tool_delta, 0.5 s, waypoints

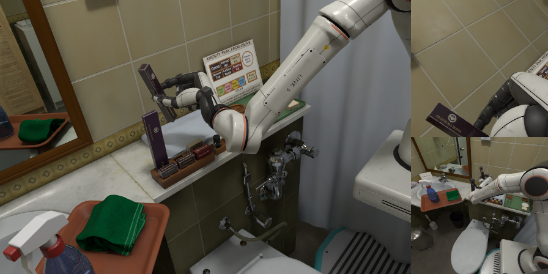R -163 368 802, -93 12 35, 31 -26 91, 11, tips 22 44 176, 22 87 178, 10 64 89, -14 60 80, -31 59 73. Base. Camera 577, -6 55 83, 99 12 0

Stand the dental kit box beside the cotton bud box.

R510482447466521517489t501515496i502485496m500500500r500500500l501500500 B500500500
